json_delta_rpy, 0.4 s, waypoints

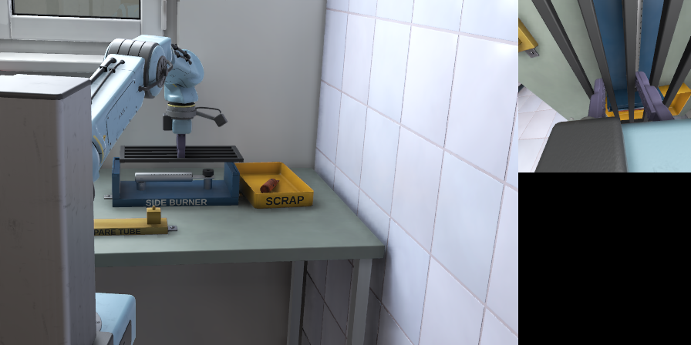R 760 -94 124, -1 -1 -100, 98 21 -1, 39. Base. Camera -752 -306 527, 96 2 -28, 3 -100 5

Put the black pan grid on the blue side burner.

{"arm": {"position": {"x": 14.2, "y": 13.7, "z": -16.0}, "rotation": {"roll": 0.2, "pitch": -0.7, "yaw": 0.2}, "grip": 0.40}, "base": {"forward": -0.1, "left": 0.0, "turn_left": 0.0}}
